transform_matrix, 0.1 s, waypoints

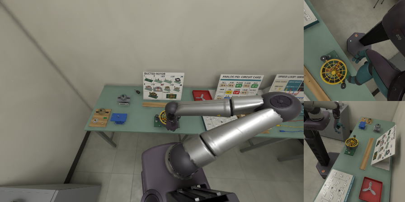R 318 -51 232, 60 0 -80, -78 -20 -59, 53, tips 14 13 125, 24 80 126, 6 80 125, -10 40 66, -22 39 60. Base. Head -10 52. Camera 15 140 897, 61 -11 -79, -17 -99 0
matrix: 0.161 -0.783 0.601 0.318 -0.979 -0.202 0.000 -0.051 0.122 -0.589 -0.799 0.232; gripper: 0.053; thumb: 0.014 0.013 0.125; index: 0.024 0.080 0.126; middle: 0.006 0.080 0.125; ring: -0.010 0.040 0.066; little: -0.022 0.039 0.060
base: 0.000 0.000 0.000
head: -0.173 0.907

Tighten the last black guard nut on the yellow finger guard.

matrix: 0.207 -0.761 0.615 0.316 -0.965 -0.262 0.000 -0.052 0.161 -0.593 -0.789 0.232; thumb: 0.014 0.013 0.124; index: 0.024 0.081 0.126; middle: 0.006 0.081 0.125; ring: -0.010 0.041 0.066; little: -0.021 0.039 0.058
head: -0.161 0.894
